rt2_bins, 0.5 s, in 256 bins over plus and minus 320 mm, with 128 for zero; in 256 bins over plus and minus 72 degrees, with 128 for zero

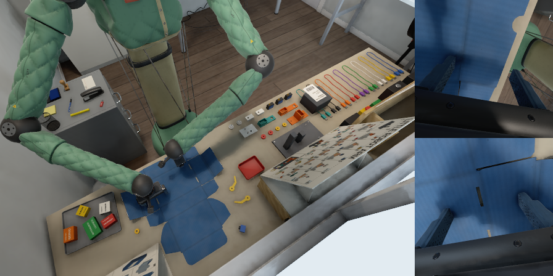R 683 -350 15, -1 0 -100, 0 -100 0, 104. L 558 -165 37, -27 0 -96, -96 2 27, 87. Base. Camera 1050 -217 1033, -45 22 -87, 50 86 -4

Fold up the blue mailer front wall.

0 128 128 128 128 128 128 13 127 128 121 127 101 128 55 128 128 128
